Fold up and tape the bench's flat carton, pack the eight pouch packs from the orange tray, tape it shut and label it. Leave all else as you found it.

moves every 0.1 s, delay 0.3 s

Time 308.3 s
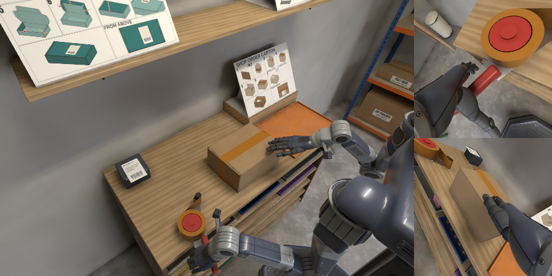C545 R593698423488599505407487534024t556604574i527643597m508643611r482644598l460624584e678705409 L504729331533593518593465509096t515530613i521376613m504377614r488376610l472382592e579709309

R556499539503508503500 L483455509495498509500t500498501i500501500m500501500
R556499541503508503500m500502498 L486468529490497517500t500496502i500503501m500502500
R557500542502509503500 L489478544488496520500t500491505i500506503m500503501
R558500541502509503500 L489483551489495519500t500487506i500508504
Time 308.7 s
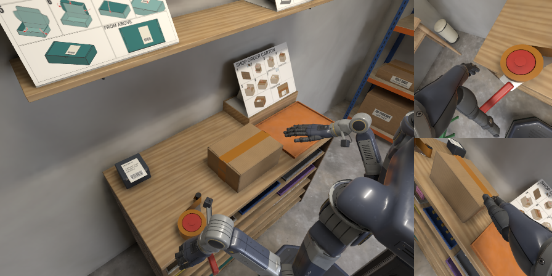C545 R615696439483598510413480544029t556604574i527643597m504653603r482644598l460624584e669710382 L495706329526595515595472512096t515524616i521382616m504380616r488377611l472382592e558702300

R556498539502508503500 L488485553493495512500
R555498538502508503500e522497520 L486486550498494505500t500512494i500492496m500495499e459479524
R554498539503509503500e519496520 L490491533m500495499
R552498537503508503500e520494519 L497496512
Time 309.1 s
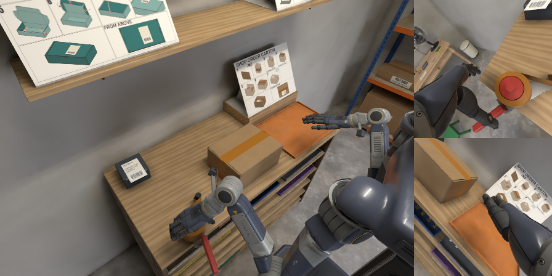C545 R636696455480597514419475553029t556604574i527643597m504653602r482644598l460624584e672710385 L489699347502600501598498520096t515514620i521388619m504383616r488377611l472382592e551700304

R537498524502506502500
R516499508 L502499498
R502500500 L501500499500499500500
L499501499
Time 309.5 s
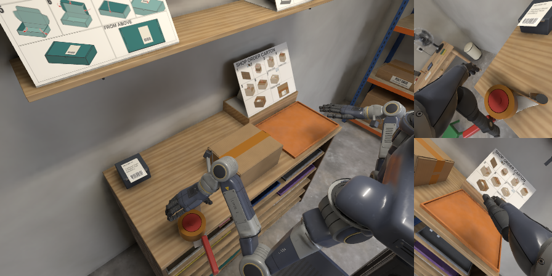C545 R659695472477595520427469561029t556604574i527643597m504653602r482644598l460624584e682708394 L486696359500600500597500524096t515527614i521379614m504378616r488377611l472382592e539694311

L499500499500500500500
hold
hold
hold
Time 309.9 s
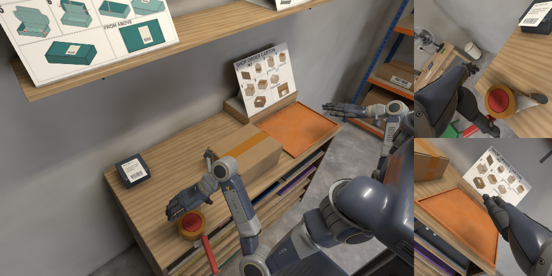C545 R660695473477595521428469562029t556604574i527643597m504653602r482644598l460624584e683708395 L486696359500600500597500525096t515528614i521379614m504378616r488377611l472382592e539694311

R500500498 L501500498
hold
L501500499
hold
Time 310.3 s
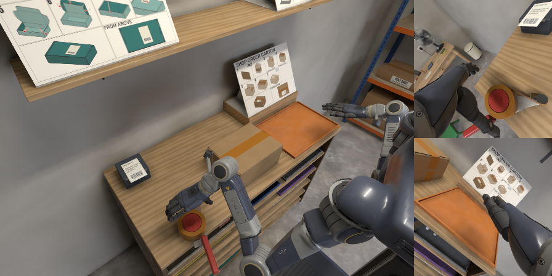C545 R660695473477595521428469562029t556604574i527643597m504653602r482644598l460624584e683708395 L486696359500600500597500525096t515528614i521379614m504378616r488377611l472382592e539694311

hold
L501521499
L501541499
L501545499
L501538499e525513495
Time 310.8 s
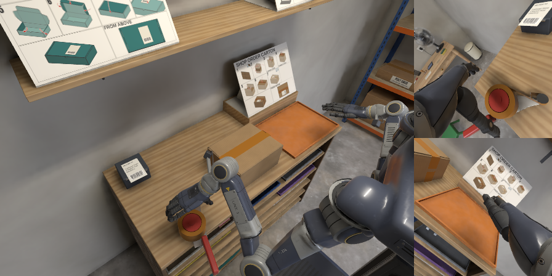C545 R660695473477595521428469562029t556604574i527643597m504653602r482644598l460624584e683708395 L486697358500600500597500525096t515528614i521379614m504378616r488377611l472382592e540694311

L501532499e519509496
L501525499
L501514499
hold
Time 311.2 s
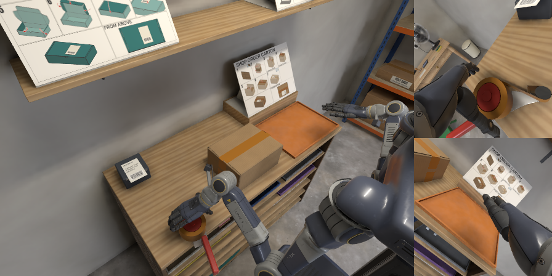C545 R660695473477595521428469562029t556604574i527643597m504653602r482644598l460624584e683708395 L486715358500600500597500525096t515528614i521379614m504378616r488377611l472382592e551701309

hold
hold
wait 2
L500500500
hold
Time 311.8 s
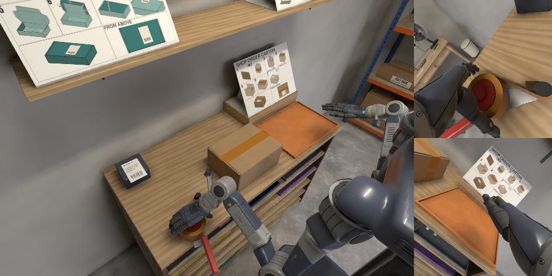C545 R660695473477595521428469562029t556604574i527643597m504653602r482644598l460624584e683708395 L486721358500600500597500525096t515528614i521379614m504378616r488377611l472382592e556703309

L500499499
L500499499
hold
Lt500496502i500503502m500505503r500504503l500505504
Lt500495503i500504503m500505504r500505504l500505505
L501501499i500504503m500505504r500505504l500505504
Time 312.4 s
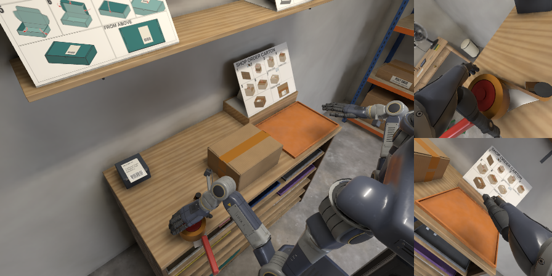C545 R660695473477595521428469562029t556604574i527643597m504653602r482644598l460624584e683708395 L486721358500600500597500525096t515528614i521379614m504378616r488377611l472382592e556703309

L501500499i500504503m500505503r500505504l500508506
Lt500498501i500504503m500506503r499506504l500504503
Lt500498501i500504503m500506503r499507504l500504503
L500500499t500497502i500505503m500505503r500507503l500506503
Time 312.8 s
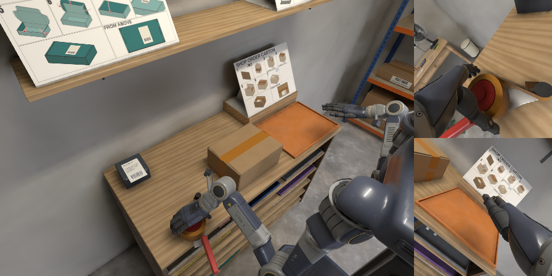C545 R660695473477595521428469562029t556604574i527643597m504653602r482644598l460624584e683708395 L486721358500600500597500525096t515523617i521383617m504384620r488382616l472389598e556703309

Lt500496502i500506503m500504502r500506503l500505503
Lt500496502i500506503m500504502r500505502l500502501
Lt500495503i500505503m500504502r500505501
L501501500i500504502m500504501r500505500
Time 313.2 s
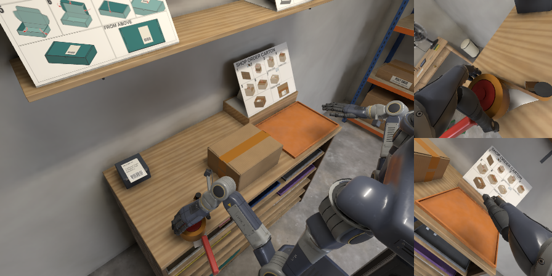C545 R660695473477595521428469562029t556604574i527643597m504653602r482644598l460624584e683708395 L486721358500600500597500525096t515519619i521390622m504391624r487392621l472398603e556703309

L501500500t500496502i500502501m500505500r500505500
Lt500498501i500499500m500504500r500505500
Lt500491502i500505501m500501500r500501500l500502501
Lt501474505i500514504m500506501r500503500
